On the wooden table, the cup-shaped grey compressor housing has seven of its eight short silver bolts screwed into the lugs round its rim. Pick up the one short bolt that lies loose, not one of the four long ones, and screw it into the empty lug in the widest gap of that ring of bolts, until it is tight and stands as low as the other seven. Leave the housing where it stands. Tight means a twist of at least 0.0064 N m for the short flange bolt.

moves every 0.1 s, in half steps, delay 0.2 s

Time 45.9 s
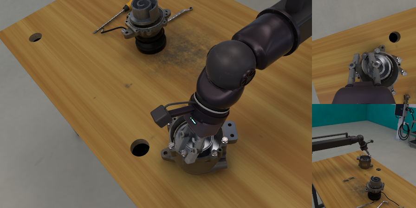C554 R500627314460587471452508587022e539584344

hold
hold
hold
R500500500498504499500
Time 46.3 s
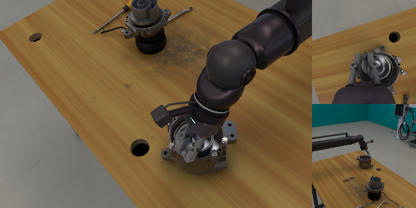C554 R500626314460587471452508587012e539584344

R500500500485532490500
R500500500471562479497
R500500500464578475500
R500500500462580474500
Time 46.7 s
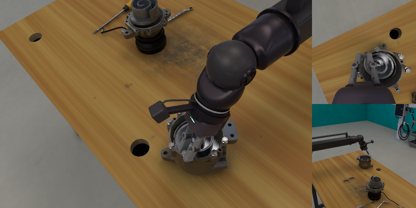C554 R500626314460587471475521595012e539584344

R500500500462580474500
R499500502463582472500
R499500502463582472500
R499500502463582472500
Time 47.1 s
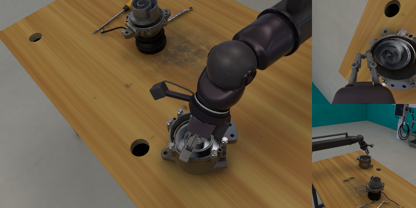C554 R500626314460587470538545581012e539584344

R499500502463580472500
R501500503463580472500
R501500503463582472500
R501500503463582472500
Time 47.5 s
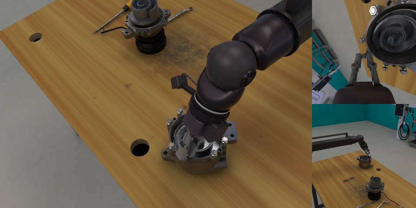C554 R500626313460587470583548528012e539584344

R501500503463580472500
R501500503463582472500
R501500503463582472500
R501498503463580472500
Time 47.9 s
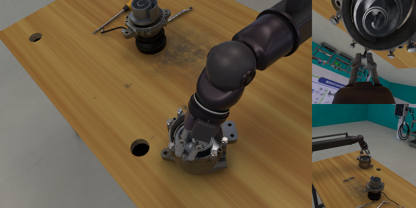C554 R500626313460587470588528462012e539584344

R501498503463580472500
R502500501463582472500
R502500501462582474500
R502500501462582474500
